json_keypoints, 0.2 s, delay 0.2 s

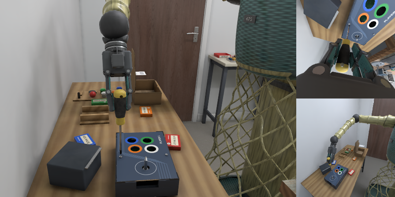R 752 162 229, 7 51 -86, -99 16 1, 32. Base. Camera 894 747 495, -33 -86 -38, -94 35 3
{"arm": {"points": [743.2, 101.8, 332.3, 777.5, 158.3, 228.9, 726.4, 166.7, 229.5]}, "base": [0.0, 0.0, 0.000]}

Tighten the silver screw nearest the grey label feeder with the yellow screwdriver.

{"arm": {"points": [743.4, 102.3, 322.1, 763.0, 161.3, 219.0, 743.0, 164.6, 219.1]}}
